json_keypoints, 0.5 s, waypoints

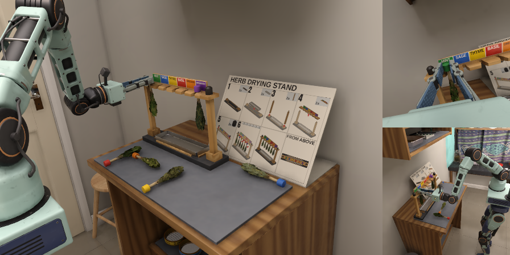R 620 363 279, 100 -3 5, -3 -100 -1, 20. Base. Camera -26 -653 529, 60 72 -36, 74 -67 -10
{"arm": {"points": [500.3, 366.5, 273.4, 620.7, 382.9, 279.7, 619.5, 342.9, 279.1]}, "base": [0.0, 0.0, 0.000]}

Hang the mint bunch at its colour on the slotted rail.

{"arm": {"points": [519.5, 365.6, 270.5, 639.8, 381.3, 276.8, 638.8, 343.3, 276.2]}}
